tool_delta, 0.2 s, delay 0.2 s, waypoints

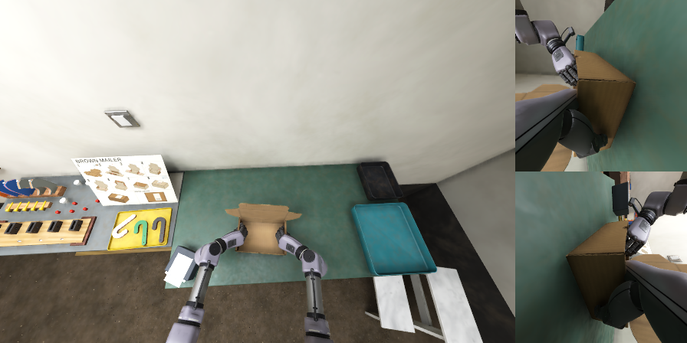R 139 922 131, 6 70 71, -100 -1 9, 6, tips 12 40 123, 22 61 125, 5 61 125, -12 62 122, -31 62 109. L -97 923 148, 6 71 71, -100 1 7, 5, tips 12 -40 123, 22 -59 124, 5 -60 124, -12 -60 122, -31 -60 110. Base. Head 8 62. Camera 952, 0 88 47, 100 0 0

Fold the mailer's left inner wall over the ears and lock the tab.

R498500496500501500503t500497500i500502500m500502500r500502500l500502500 L498499496501501499503t500502499i500498500m500498500r500498500l500499500 B500500500 E505501
